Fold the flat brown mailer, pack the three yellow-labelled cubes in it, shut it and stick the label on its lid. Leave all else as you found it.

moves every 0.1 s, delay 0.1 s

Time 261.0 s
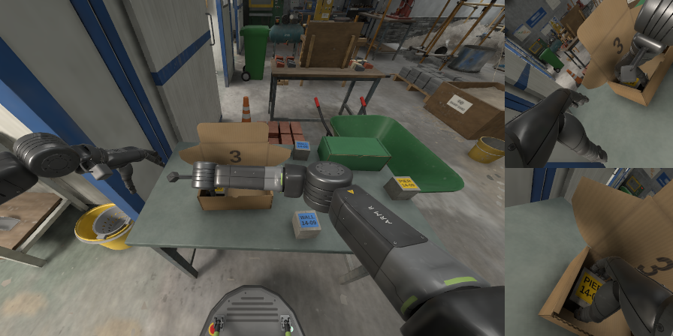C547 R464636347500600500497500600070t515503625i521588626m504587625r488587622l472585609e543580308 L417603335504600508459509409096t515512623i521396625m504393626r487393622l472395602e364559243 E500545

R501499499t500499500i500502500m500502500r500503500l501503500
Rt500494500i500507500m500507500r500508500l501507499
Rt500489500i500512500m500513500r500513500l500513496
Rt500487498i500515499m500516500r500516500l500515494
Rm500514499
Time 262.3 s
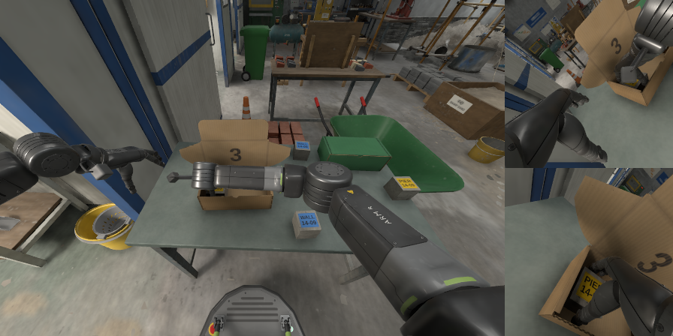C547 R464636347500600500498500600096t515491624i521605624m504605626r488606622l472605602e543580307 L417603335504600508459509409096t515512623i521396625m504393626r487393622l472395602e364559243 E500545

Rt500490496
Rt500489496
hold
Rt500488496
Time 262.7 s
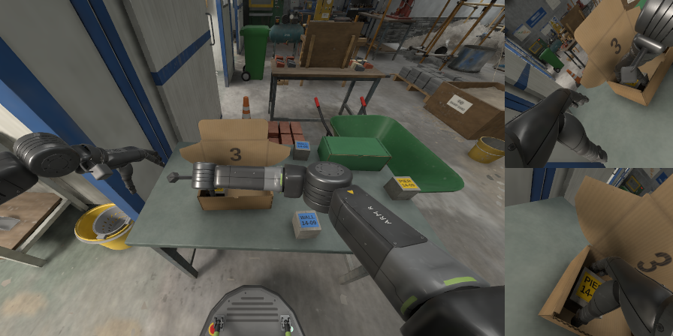C547 R464636347500600500498500600096t515491624i521605624m504606626r488606622l472605602e543580307 L417603335504600508459509409096t515512623i521396625m504393626r487393622l472395602e364559243 E500545

Rm499509497
Rt500488495
Rt500488495
Rt500487495
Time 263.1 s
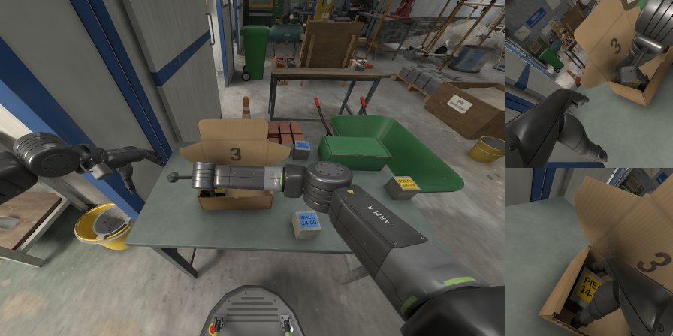C547 R464636347500600500497500600096t515490624i521605624m504606625r488606622l472605602e543580307 L417603335504600508459509409096t515512623i521396625m504393626r487393622l472395602e364559243 E500545

Rm499510497
hold
Rt501487495m500510497
hold
Rt501486494
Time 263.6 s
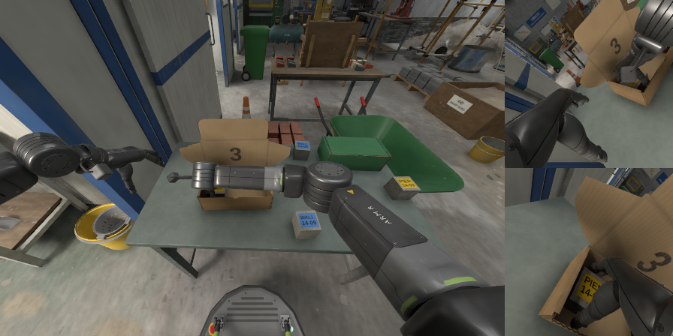C547 R464636347500600500497500600096t515489623i521605624m504606625r488606622l472605602e543580307 L417603335504600508459509409096t515512623i521396625m504393626r487393622l472395602e364559243 E500545

hold
hold
Rt500486494
R501493498
R501477498
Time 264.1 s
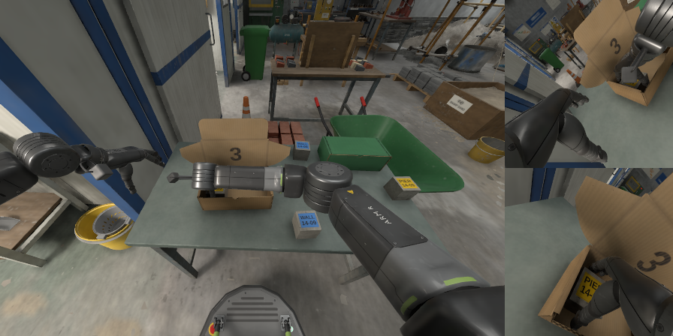C547 R464636347500600500497500600096t515489623i521605624m504606625r488606622l472605602e543580307 L417603335504600508459509409096t515512623i521396625m504393626r487393622l472395602e364559243 E500545

R501458498t500486494
R501447496
R505450492e504474507
R519463489500501499500t500497499m500503499
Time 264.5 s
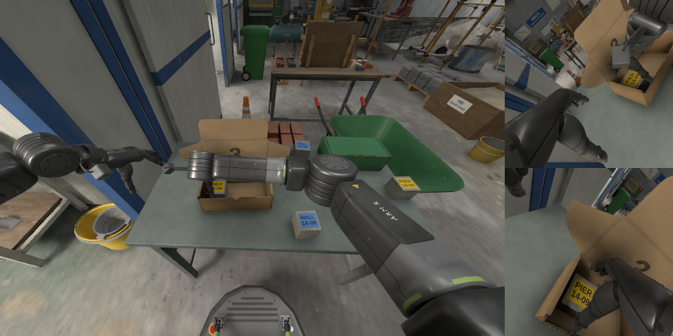C547 R464621346500600500497500600096t515478619i521605624m504613623r488606622l472605602e544572310 L417603335504600508459509409096t515512623i521396625m504393626r487393622l472395602e364559243 E500545

R536477489500503499500t500508504m499500500
R549491489499505500500t500511505m500495502
R556496489499505500500m500493502e549501500
R559501488499505500500m501494502e551502496
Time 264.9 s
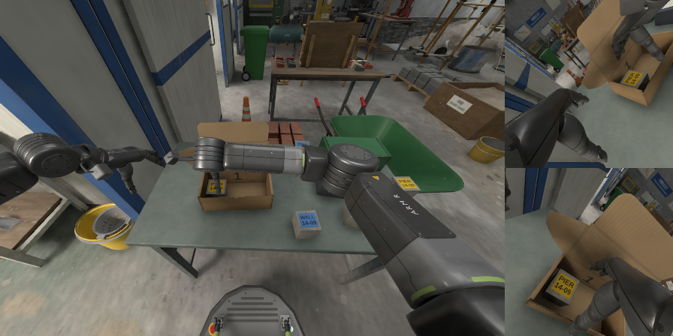C547 R480613342500600500503500600096t515486622i521605624m504610624r488606622l472605602e560570311 L417603335504600508459509409096t515512623i521396625m504393626r487393622l472395602e364559243 E500545

R559501488500505500500m500496501e551501493
R559501488500506500500
R558500489500506499500m500499500
R557500489499506499500
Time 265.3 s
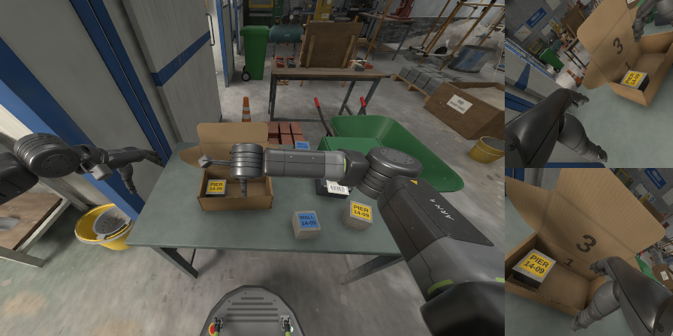C547 R500614338500600501509499600096t515488623i521605624m504606625r488606622l472605602e580571307 L416604335504600508459509409096t515512623i521396625m504393626r487393622l472395602e363559243 E500545

R558500489499505500500e550498480
R558500489499505500500e550496476
R558500489500505500500e549495472
R558500489500506499500e547495469
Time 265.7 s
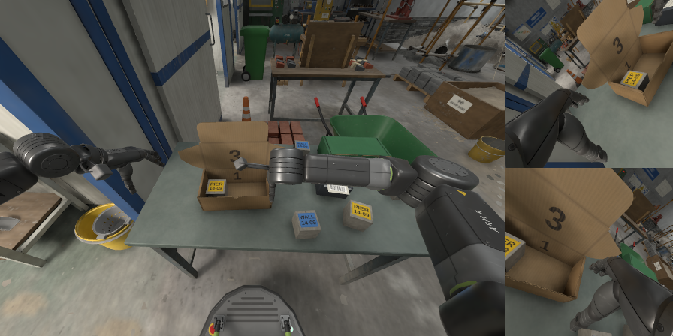C547 R522614334500600500516500599096t515488623i521605624m504606625r488606622l472605602e600570298 L416603335504600508459509409096t515512623i521396625m504393626r487393622l472395602e363558243 E500545

R557500489500505500500e545493465
R557500489500505500500
R557500489500505500500
R559500489499506500500
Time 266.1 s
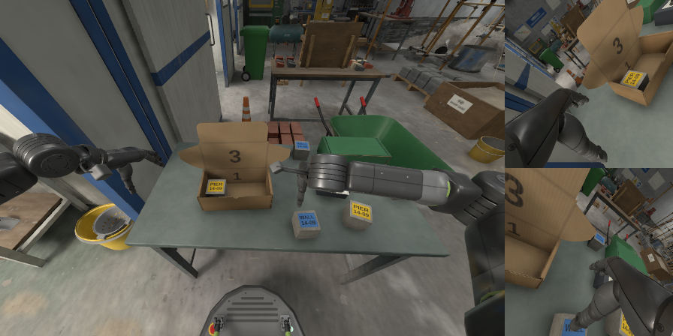C547 R544614330500600501523499597096t515488623i521605624m504606625r488606622l472605602e618568283 L416603335504600508459509409096t515512623i521396625m504393626r487393622l472395602e363559243 E500545

R558500489499506500500
R558500489500506500500
R558501489500505499500
R558500490500505499500
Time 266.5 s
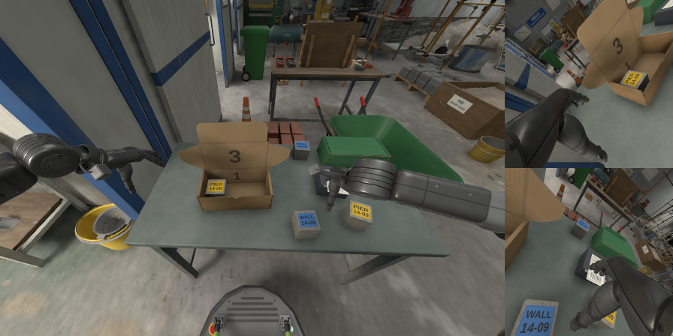C547 R567614326500600500531500595096t515488623i521605624m504606625r488606622l472605602e631564262 L416603335504600508459509409096t515512623i521396625m504393626r487393622l472395602e363559243 E500545

R555501490500505500500
R551505491500505500500
R543512492500504500500
R527525495500503500500
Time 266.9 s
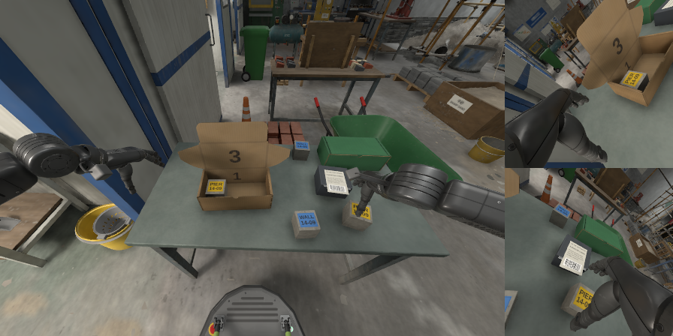C547 R590617322500600500537500593096t515488623i521605624m504606625r488606622l472605602e636558244 L416603335504600508459509409096t515512623i521396625m504393626r487393622l472395602e363559243 E500545

R514533498
R504526500
hold
hold
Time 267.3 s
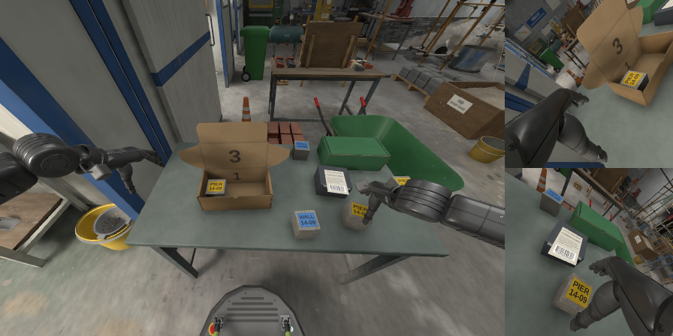C547 R593626322500600500539500592096t515488623i521605624m504606625r488606622l472605602e637559242 L416603335504600508459509409096t515512623i521396625m504393626r487393622l472395602e363559243 E500545

hold
hold
R500500500
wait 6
R499511501500499500500t500505501i500499500m500499500r500499500l500499501
R498522501500498500500t500511501i500493501m500493500r500494500l500495503
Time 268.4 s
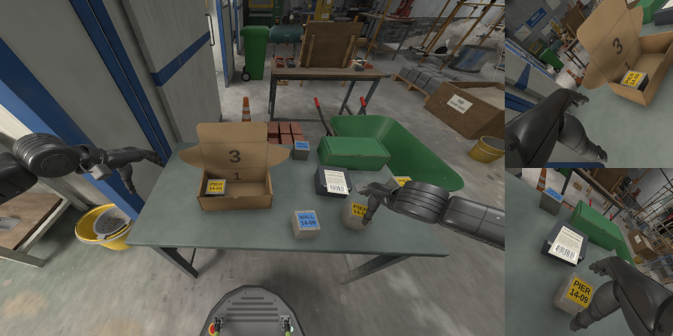C547 R593627322500600500538500592096t515489623i521604625m504606625r488606622l472605602e637559242 L416603335504600508459509409096t515512623i521396625m504393626r487393622l472395602e363559243 E500545

R497529501t500516501i500489501m500488500r500489500l500491505
R499525500t500514500i500493499m500488500r500489500l500492504
R500515500t500513500i500495498m500488500r500489500l500491504
Rt500512500i500493499m500488500r500489500l500490503
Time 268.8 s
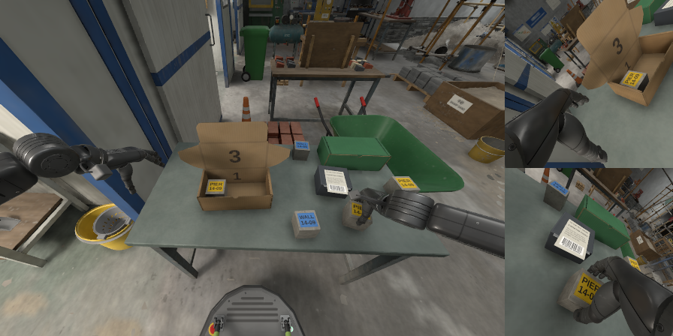C547 R593636322500600500537500593072t515505624i521592626m504593625r488594622l472596607e636562245 L416603335504600508459509409096t515512623i521396625m504393626r487393622l472395602e363559243 E500545

R500500501t500502500i500488500m500488500r500489500l500490502
Rt500502500i500498500m500500499r500501500l500496500
Rt500517499i500496500m500499499r500500499
Rt501532496i500492500m500497499r500499499
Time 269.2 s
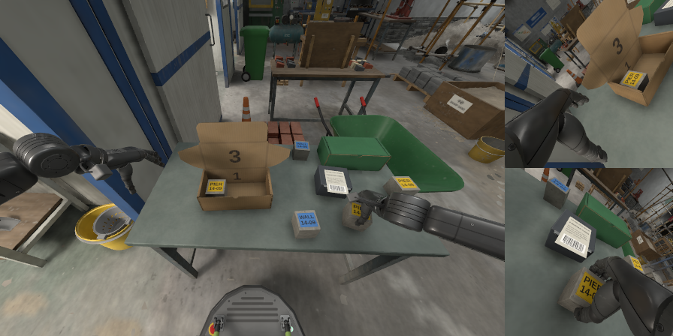C547 R593637322500600500537500593068t515505624i521587625m504588625r488588622l472586609e636562245 L416603335504600508459509409096t515512623i521396625m504393626r487393622l472395602e363559243 E500545

Rt502539493i499485500m500492500r500496500
Rt502536493i499483499m500490499r500494500l501498501
Ri500481499m501489499l501495501
hold
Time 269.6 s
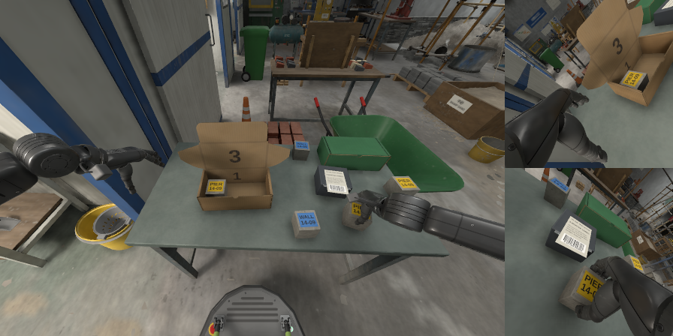C547 R593637322500600500537500593065t516510624i520589625m503589625r487589622l472587609e636562245 L416603335504600508459509409096t515512623i521396625m504393626r487393622l472395602e363559243 E500545

Rl501497501
Rt500535493l502498500
hold
hold
hold
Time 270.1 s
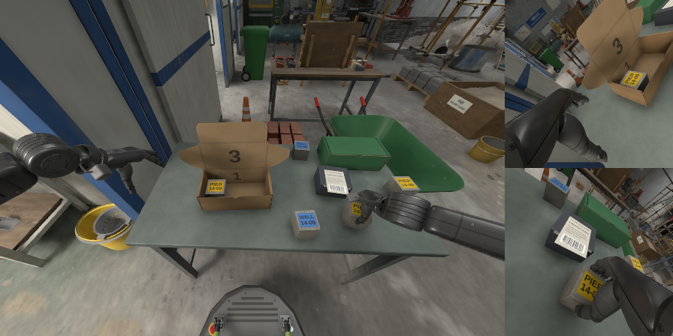C547 R593637322500600500537500593065t516510624i521589625m504589625r487589621l472585609e636562245 L416603335504600508459509409096t515512623i521396625m504393626r487393622l472395602e363559243 E500545

hold
hold
Rl503500500
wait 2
R497489499t500535493l503498500
R495473500
R490456503
R484447505
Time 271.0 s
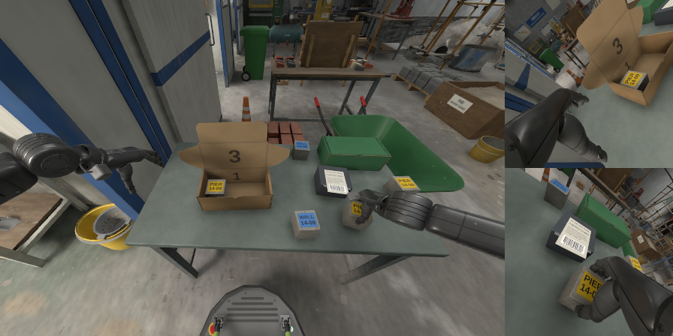C547 R591629322500600500537500593065t516509624i521589625m504589625r487589621l472585609e636561244 L416603335504600508459509409096t515512623i521396625m504393626r487393622l472395602e363559243 E500545

R476447506e498495515
R469452507500499500500e495496526
R460464509500497500500
R452479511500495499500
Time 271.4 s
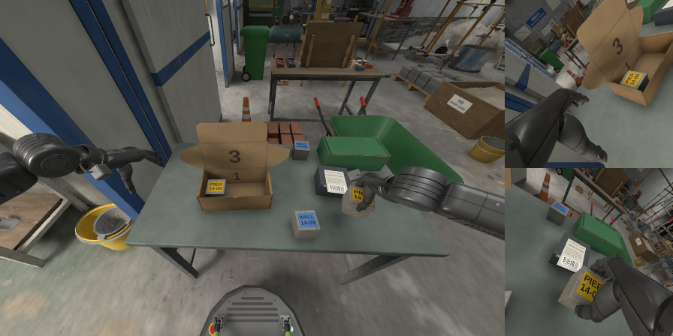C547 R580611325500600500536500593065t516509624i521589625m504589625r487589621l472585609e634559253 L416603335504600508459509409096t515512623i521396625m504393626r487393622l472395602e363559243 E500545

R446489513500494500500
R444494514500493500500
R443496514500493500500
R442496513500493500500e464508553
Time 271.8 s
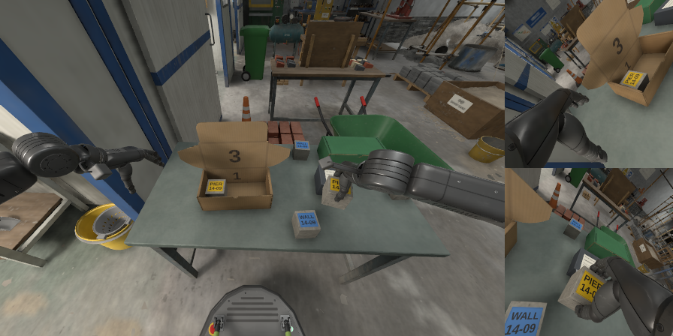C547 R561609329500600500529500596065t516509624i521589625m504589625r487589621l472585609e624564274 L416603335504600508459509409096t515512623i521396625m504393626r487393622l472395602e363558243 E500545

R443496513500493500500e461505549
R442496513500493500500e458504546
R443497513500493500500e455505542
R444496512501493500500e455503537
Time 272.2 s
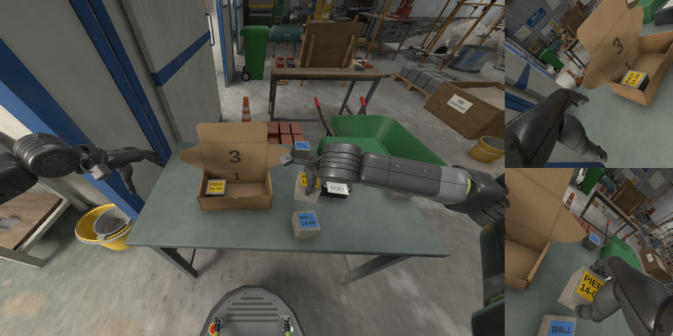C547 R538609334501600499519501598065t516509624i521589625m504589625r487589621l472585609e608567293 L416604335504600508459509409096t515512623i521396625m504393626r487393622l472395602e363559243 E500545

R444496513501493501500e453501533
R444495512501493501500t499535493i499481499m500489499r501494500l503500500e453500529
R444496512500493500500e451500526
R444495512500493500500e451499522
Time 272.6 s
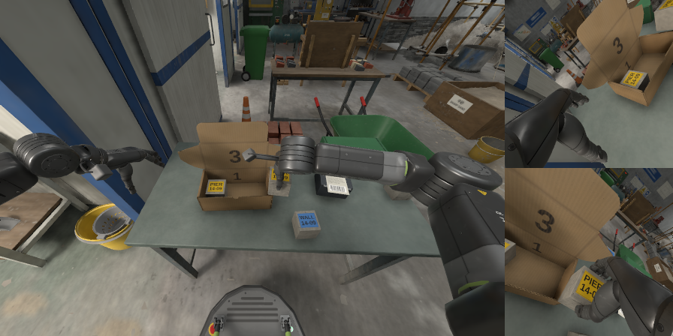C547 R513609340501600500509500600065t515509624i521589625m504589625r488589621l472586609e590567304 L416603335504600508459509409096t515512623i521396625m504393626r487393622l472395602e363559242 E500545

R444496512501493501500l503498500e451499518
R444495512501493501500e450497515
R450500511501494500500e454499511
R457507511501494500500e460502507
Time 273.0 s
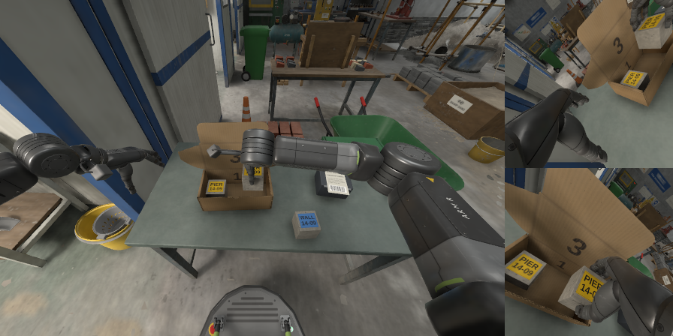C547 R494609345500600500501500600065t515509624i521589625m504589625r488589621l472585609e570567310 L416604335504600508459509409096t515512623i521396625m504393626r487393622l472395602e363559242 E500545

R473519507e474510502
R488530503e489517498
R498536500500500501500e497520496
R499537499e496519496
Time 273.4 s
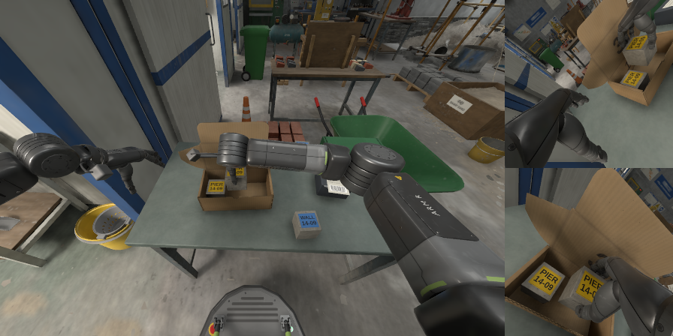C547 R484620347501600500496500600065t515509624i521589625m504589625r488589621l472585609e564573310 L417604335504600508459509409096t515512623i521396625m504393626r487393622l472395602e364559242 E500545

R498531499e494516497
R498526498e495513497
R499520499e496511497
R501518499e497510497
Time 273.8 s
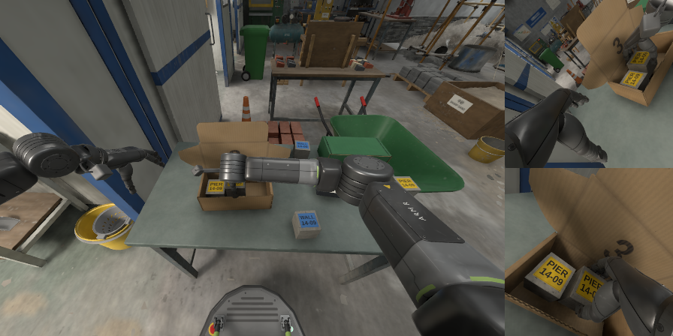C547 R483631347500600500496500600065t515509624i521589625m504589625r488589621l472585609e562578309 L416603335504600508459509409096t515512623i521396625m504393626r487393622l472395602e364558242 E500545

R502513499e498507498
R502505499
hold
hold
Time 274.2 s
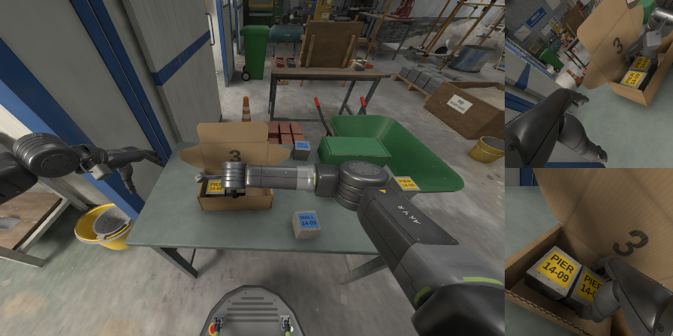C547 R483636348500600500496500600065t514509624i521589625m504589625r488589621l472585609e562580308 L416603335504600508459509409096t515512623i521396625m504393626r487393622l472395602e364559243 E500545

hold
Rt502535493i499482499r499494500
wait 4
R501497499
hold
hold
hold
R501497499
hold
hold
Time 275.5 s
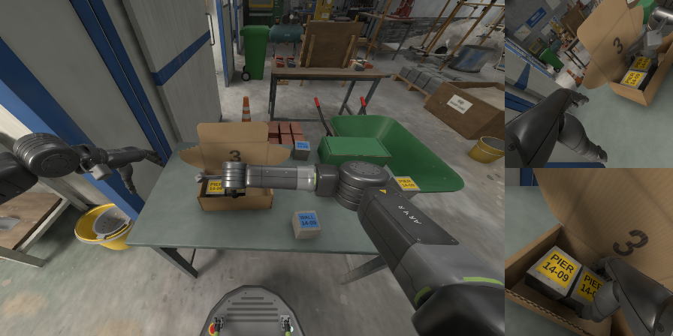C547 R483636347500600500496500600065t515509624i521589625m504589625r487589622l472585609e563580308 L416603335504600508459509409096t515512623i521396625m504393626r487393622l472395602e364559243 E500545

hold
R501499499500500500500t501530495i499484499m499491499r500495500l502499500
Rt500513499i500494500m500496500r500498500l501500500
R501500499t500499500i500501500m501500500r500501500l500501500
Rt500499500i500501500m501501500l501501500
R500500499t500499500i500502500m500502500r500502500l501502500
Rt500499500i500502500m500502500r500503500l500503500
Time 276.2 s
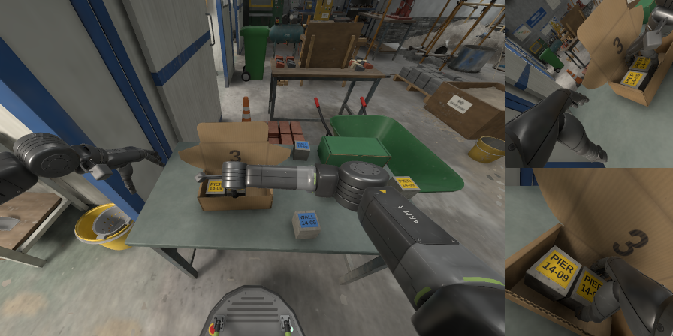C547 R483636348500600500496500600070t515506624i521591625m505591625r487591622l471586609e562580308 L416603335504600508459509409096t515512623i521396625m504393626r487393622l472395602e364559243 E500545

Rt500496500i500504500m500504500r500505500
Rt500488499i500509500m500509500r500509500l501507498
Rt500486499i500512499m500514500r500513500l501513495
Rt500486499i500509499l501514494
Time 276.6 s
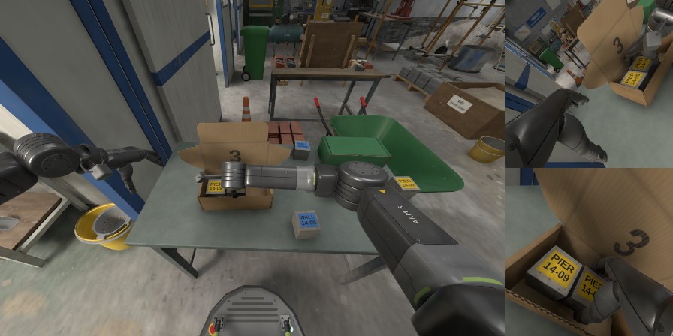C547 R483636347500600500496500600090t515496624i521601625m504600626r487601622l472596607e562581308 L416603335504600508459509409096t515512623i521396625m504393626r487393622l472395602e364559243 E500545

Rm499509499
Rt500494499i500501500m499507499r500502500
Rt500494498m499508498
Rt500493498
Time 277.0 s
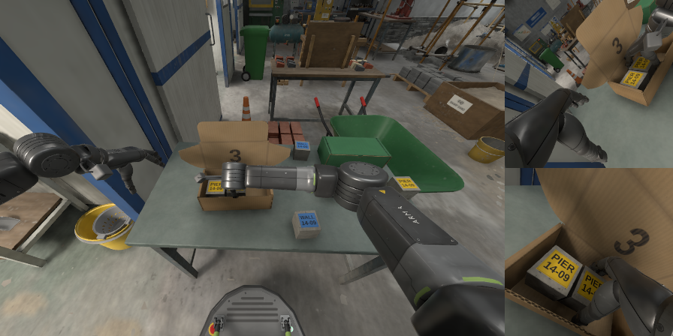C547 R483636347500600500496500600096t515492624i521605624m504604626r487607622l472603603e562581308 L416603335504600508459509409096t515512623i521396625m504393626r487393622l472395602e364559243 E500545

Rt500492497m499507498
Rt500491497m499507498
Rt500490497m499508498
Rt500489496
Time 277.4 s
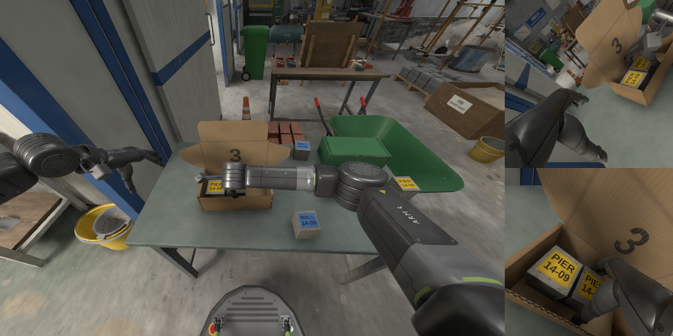C547 R483636347500600500496500600096t515492624i521605624m504605626r487607622l472603603e562581308 L417603335504600508459509409096t515512623i521396625m504393626r487393622l472395602e364559243 E500545

Rt500489496
Rt500488496
Rm499508498
Rt500488496
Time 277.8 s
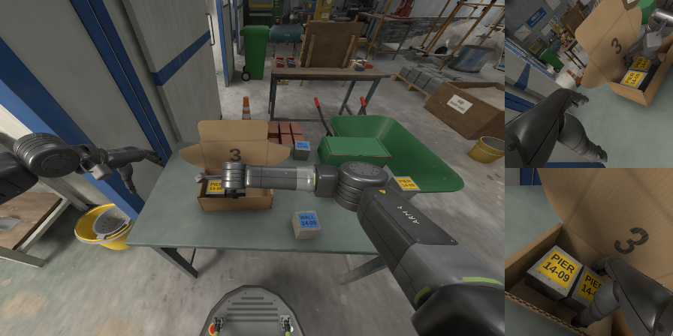C547 R483636348500600500496500600096t515490624i521605624m504605626r487607622l472603603e562581308 L417603335504600508459509409096t515512623i521396625m504393626r487393622l472395602e364559243 E500545

Rt500488495
Rm499508497
Rt500487495
Rt501488495
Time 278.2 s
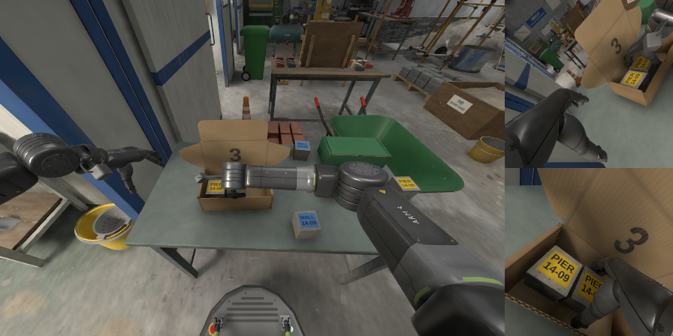C547 R483636347500600500496500600096t515490623i521605624m504605625r487607622l472603603e562581308 L417603335504600508459509409096t515512623i521396625m504393626r487393622l472395602e364559243 E500545

Rt501488495m499509498
hold
R501498499500500500500
Rt500487495
Rt500486495
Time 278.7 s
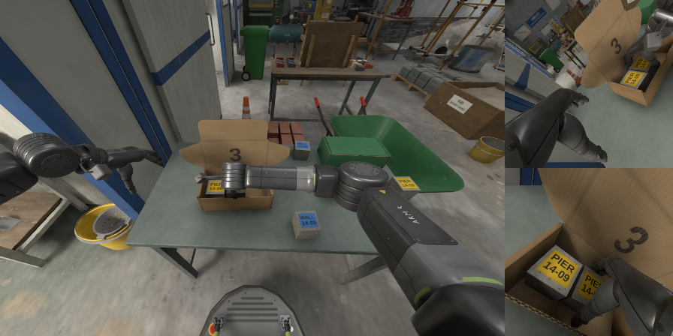C547 R483637347500600500496500600096t516490624i521605624m504607626r487607622l472603603e562581308 L417603335504600508459509409096t515512623i521396625m504393626r487393622l472395602e364559242 E500545

Rt500486494
Rt500486494m500508497
hold
Rt501486495
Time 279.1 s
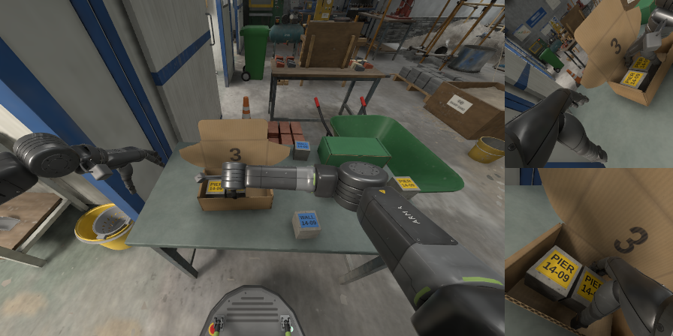C547 R483636348500600500496500600096t515489623i521605624m504606625r487607622l472603603e562581308 L416603335504600508459509409096t515512623i521396625m504393626r487393622l472395602e364559243 E500545

hold
hold
hold
Rt500487495
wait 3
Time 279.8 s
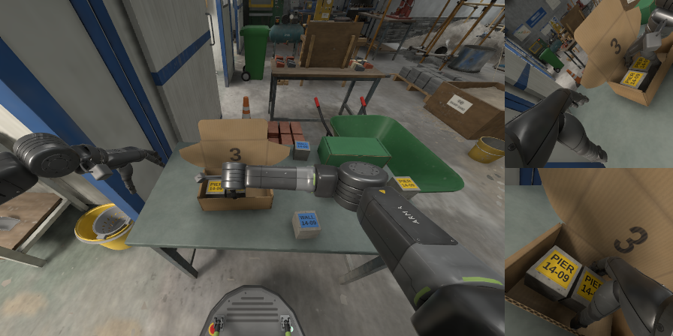C547 R483636348500600500496500600096t515489623i521605624m504606625r487607622l472603603e562581308 L416603335504600508459509409096t515512623i521396625m504393626r487393622l472395602e364559243 E500545

R501497498
R501483498m499509498
R501464498
R502449496m499507499
R504446493m500505499e503472507
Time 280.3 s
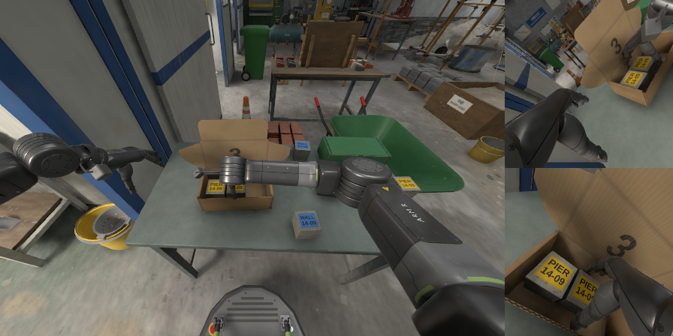C547 R483626347500600500496500600096t516486622i521605624m503611624r487607622l472603603e563576309 L416603335504600508459509409096t515512623i521396625m504393626r487393622l472395602e364559242 E500545

R516457493t499491496m500502499
R532472496t499506502m500499500
R548489499t500510504m501494501
R556496501t500509504m501494502e551497488
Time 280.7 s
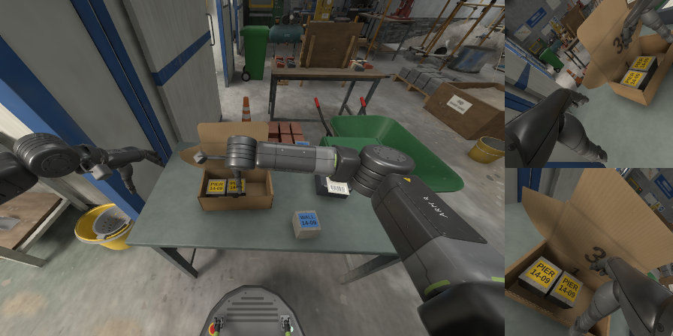C547 R493613346500600500496500600096t515483621i521605624m503611624r487607622l472603603e574570310 L417604335504600508459509409096t515512623i521396625m504393626r487393622l472395602e364559243 E500545

R559500501m501495501e553496484
R560500501
R559500501m500499500
R559499501
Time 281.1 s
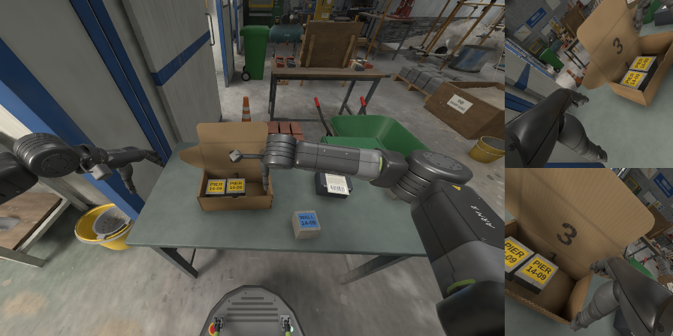C547 R519614347500600500496500600096t515488623i521605624m504607625r487607622l472603603e594569302 L416603335504600508459509409096t515512623i521396625m504393626r487393622l472395602e363559243 E500545

R559499502e546494470
R560500502e545492467
R559500501e541492465
R560500501e538493463
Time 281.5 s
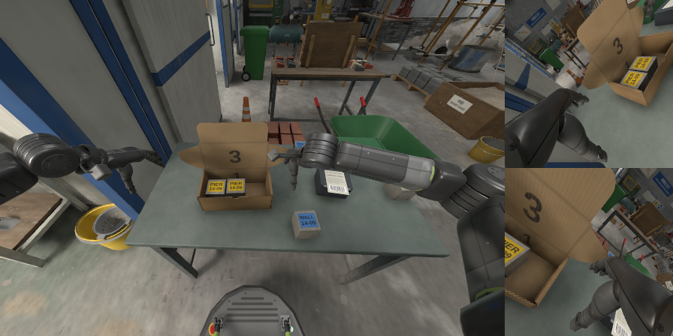C547 R541614347500600500496500600096t515488623i521605624m504607625r487607622l472603603e612567289 L416603335504600508459509409096t515512623i521396625m504393626r487393622l472395602e363559243 E500545

R560499501
R560500502
R560500502
R559500502500501500500
